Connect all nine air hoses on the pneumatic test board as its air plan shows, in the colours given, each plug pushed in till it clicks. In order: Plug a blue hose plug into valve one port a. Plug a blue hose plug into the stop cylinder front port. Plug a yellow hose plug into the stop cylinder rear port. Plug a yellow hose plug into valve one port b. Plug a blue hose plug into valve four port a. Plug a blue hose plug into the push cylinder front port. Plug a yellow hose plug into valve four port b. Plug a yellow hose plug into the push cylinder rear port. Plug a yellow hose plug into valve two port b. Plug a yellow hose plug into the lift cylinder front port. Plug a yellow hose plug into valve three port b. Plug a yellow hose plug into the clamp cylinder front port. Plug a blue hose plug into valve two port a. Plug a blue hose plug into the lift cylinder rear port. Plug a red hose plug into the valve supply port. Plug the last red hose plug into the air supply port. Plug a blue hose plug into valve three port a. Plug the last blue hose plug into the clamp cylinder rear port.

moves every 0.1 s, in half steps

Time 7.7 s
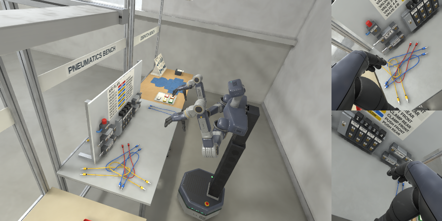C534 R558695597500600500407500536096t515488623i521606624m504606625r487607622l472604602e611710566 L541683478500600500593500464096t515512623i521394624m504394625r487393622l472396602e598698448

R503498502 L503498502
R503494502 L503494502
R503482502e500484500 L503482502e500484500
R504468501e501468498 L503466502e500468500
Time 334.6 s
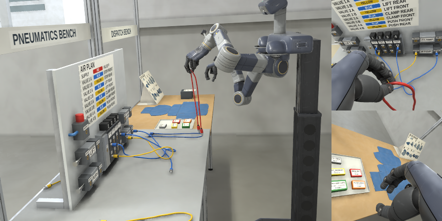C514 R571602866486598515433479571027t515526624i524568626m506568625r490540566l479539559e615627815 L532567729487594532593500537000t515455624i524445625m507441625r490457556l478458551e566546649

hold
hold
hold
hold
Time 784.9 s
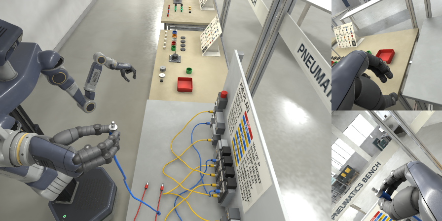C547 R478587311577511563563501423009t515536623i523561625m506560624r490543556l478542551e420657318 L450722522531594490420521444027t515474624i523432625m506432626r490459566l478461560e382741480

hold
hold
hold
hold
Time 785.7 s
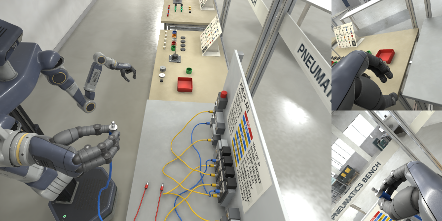C547 R478587311577511563563501423009t516536623i523561625m506560624r490543556l478542551e420657318 L450722522531594490420521444027t515474624i523432625m506432626r490459566l478461560e382741480

hold
hold
hold
hold
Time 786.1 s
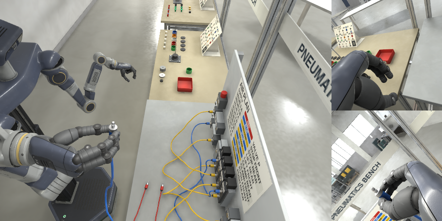C547 R478587311577511563563501423009t516536623i523561625m506560624r490543556l478542551e420657318 L450722522531594490420521444027t515474624i523432625m506432626r490459566l478461560e382741480

hold
hold
hold
hold
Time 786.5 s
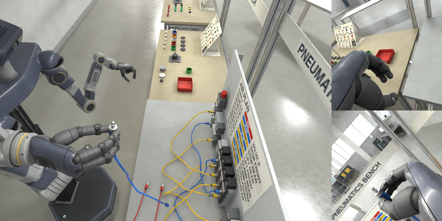C547 R478587311577511563563501423009t516536623i523561625m506560624r490543556l478542551e420657318 L450722522531594490420521444027t515474624i523432625m506432626r490459566l478461560e382741480

hold
hold
hold
hold
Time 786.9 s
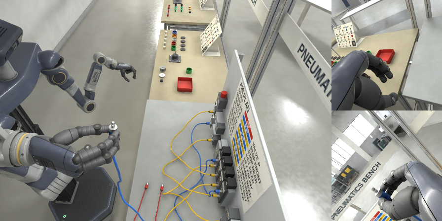C547 R478587311577511563563501423009t516536623i523561625m506560624r490543556l478542551e420657318 L450722522531594490420521444027t515474624i523432625m506432626r490459566l478461560e382741480

hold
hold
hold
hold
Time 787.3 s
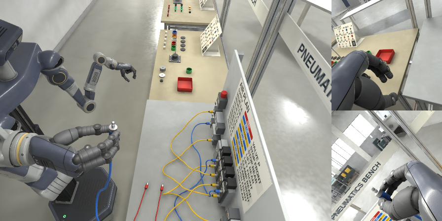C547 R478587311577511563563501423009t516536623i523561625m506560624r490543556l478542551e420657318 L450722522531594490420521444027t515474624i523432625m506432626r490459566l478461560e382741480

hold
hold
hold
hold
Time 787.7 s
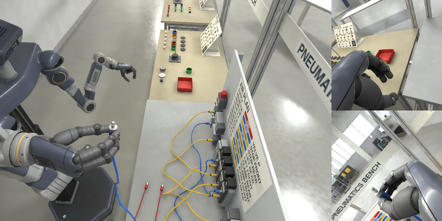C547 R478587311577511563563501423009t516536623i523561625m506560624r490543556l478542551e420657318 L450722522531594490420521444027t515474624i523432625m506432626r490459566l478461560e382741480

hold
hold
hold
hold
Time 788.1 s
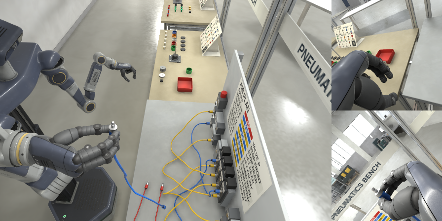C547 R478587311577511563563501423009t516536623i523561625m506560624r490543556l478542551e420657318 L450722522531594490420521444027t515474624i523432625m506432626r490459566l478461560e382741480

hold
hold
hold
hold
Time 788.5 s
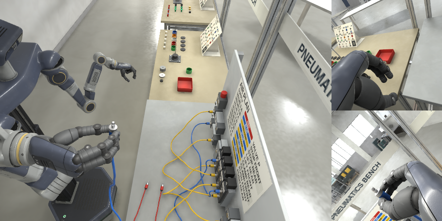C547 R478587311577511563563501423009t516536623i523561625m506560624r490543556l478542551e420657318 L450722522531594490420521444027t515474624i523432625m506432626r490459566l478461560e382741480

B500505500
B500516500
B500530500
B500542500
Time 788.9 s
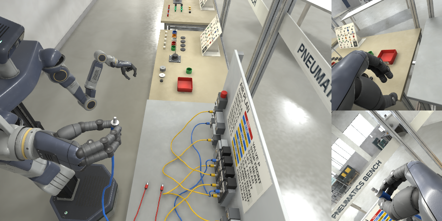C547 R479588317577511563563502423009t515536623i523561625m506560624r490543556l478542551e420657324 L450721529531595491420521444027t515474624i523432625m506432626r490459566l478461560e383741486

B500551500
Rt501518493i499490496m499490496 B500557500
B500559500
B500557500
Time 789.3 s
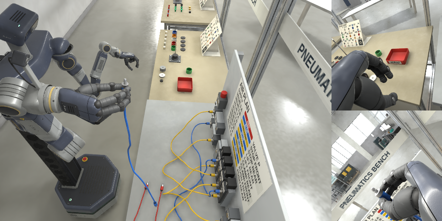C547 R480587346577512563563501423009t515536623i523561625m506560624r490543556l478542551e421657348 L452722557531594490420521444027t515474624i523432625m506432626r490459566l478461560e384741511

B500552500
B500544500
B500533500
B500521501
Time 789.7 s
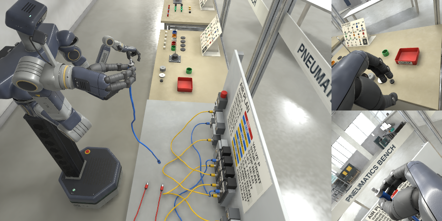C547 R481586364577512563563501423009t515536623i523561625m506560624r490543556l478542551e422657368 L452722575531594490420521444027t515474624i523432625m506432626r490459566l478461560e385741530

R496502487500500500500
R496502484
hold
hold
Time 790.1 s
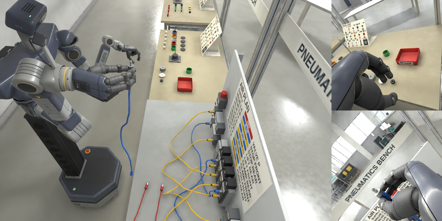C547 R481587361577511563563502423009t515536623i523561625m506560624r490543556l478542551e422657370 L452721573531594490420521444027t515474624i523432625m506432626r490459566l478461560e385741532

hold
hold
hold
hold
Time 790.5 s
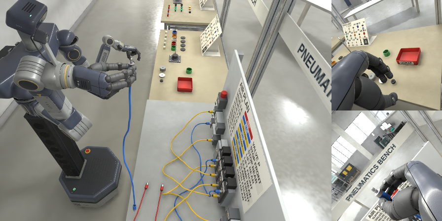C547 R481587364577512563563501423009t515536623i523561625m506560624r490543556l478542551e422657370 L452722575531594490420521444027t515474624i523432625m506432626r490459566l478461560e385741532

hold
hold
hold
hold
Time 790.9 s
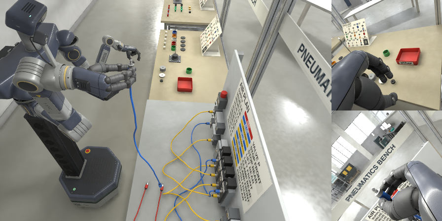C547 R481587363577512563563501423009t515536623i523561625m506560624r490543556l478542551e422657370 L452722574531594490420521444027t515474624i523432625m506432626r490459566l478461560e385741532

hold
hold
hold
hold
